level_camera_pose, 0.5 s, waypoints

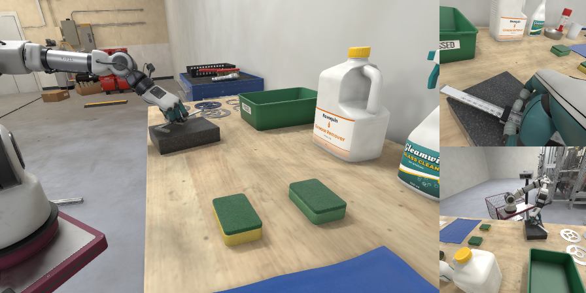R -151 244 785, 21 93 29, 81 0 -58, 11, tips 19 28 107, 18 63 109, 6 45 62, -10 43 56. Camera 1207, -2 40 92, 100 5 0
R462561446521593529581500442011t500500500i500500500m500500500r500500500

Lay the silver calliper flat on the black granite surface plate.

R462563446521593529582500442000t500507496i502489494m500499501
